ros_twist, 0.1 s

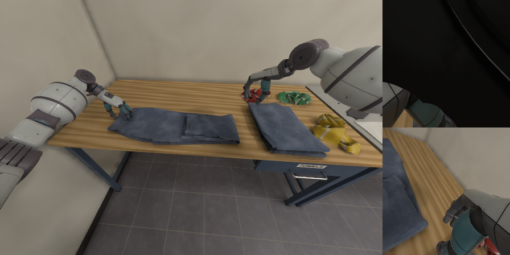R 822 -254 978, 1 0 -100, 81 58 1, 45, tips 21 25 153, 29 91 155, 6 91 154. L 789 477 822, 0 -5 -100, -1 100 -5, 63, tips 21 -13 153, 30 -96 155, 6 -97 154. Base. Head 5 45. Camera 235 6 1327, 70 6 -71, 9 -100 0

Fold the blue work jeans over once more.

right_twist: {linear: {x: 0.000, y: 0.000, z: 0.000}, angular: {x: 0.00, y: 0.00, z: 0.00}}
right_gripper: {position: 0.045}
right_thumb: {thumb_x: 0.000, thumb_y: 0.000, thumb_z: 0.000}
right_index: {index_x: 0.000, index_y: 0.000, index_z: 0.000}
right_middle: {middle_x: 0.000, middle_y: 0.000, middle_z: 0.000}
left_twist: {linear: {x: 0.000, y: -0.008, z: 0.000}, angular: {x: 0.00, y: 0.00, z: 0.00}}
left_gripper: {position: 0.045}
left_thumb: {thumb_x: -0.001, thumb_y: -0.016, thumb_z: 0.000}
left_index: {index_x: 0.000, index_y: 0.010, index_z: 0.000}
left_middle: {middle_x: 0.000, middle_y: 0.013, middle_z: 0.000}
cmd_vel: {linear: {x: 0.000, y: 0.000}, angular: {z: 0.00}}
head: {pan: 0.00, tilt: 0.00}
